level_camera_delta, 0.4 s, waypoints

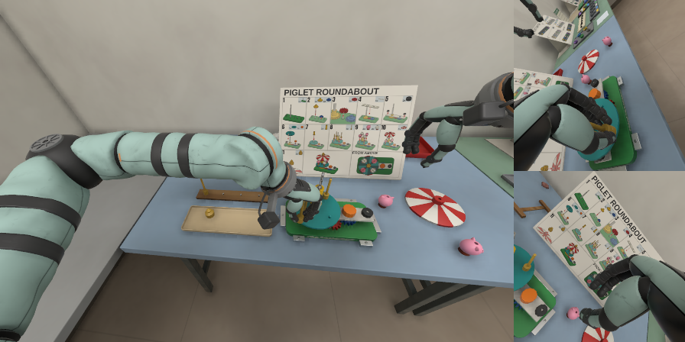R 285 216 269, 0 100 0, 2 0 100, 27, tips 13 19 104, 20 58 105, 5 58 105. L 78 341 228, -1 100 0, -96 -1 -28, 8, tips 13 -27 104, 20 -47 105, 5 -49 105. Base. Head 11 26. Camera 469, -4 67 75, 100 5 0

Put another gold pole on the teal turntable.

R500500500t500500500i500500500 L579524535500506499492t501491497i499505499m500505498 B500500500
